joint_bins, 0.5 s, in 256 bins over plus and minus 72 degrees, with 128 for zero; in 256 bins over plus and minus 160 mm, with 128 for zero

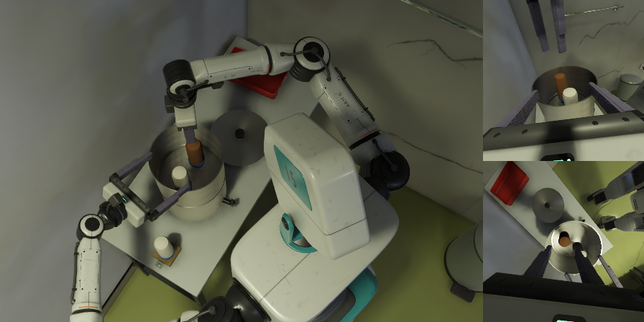R joints 103 13 -89 77 -79 97 -171, 497 -34 381, 1 0 -100, -82 57 -1, 60. L joints 54 57 -68 97 138 -48 -80, 472 81 300, 8 -94 -34, -100 -9 0, 128. Torso joints 387. Base. Camera -65 289 1696, 28 -25 -93, -68 -73 -1

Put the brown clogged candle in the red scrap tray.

120 129 124 132 122 120 130 120 125 126 128 126 128 128 125 255 128 128 128 128
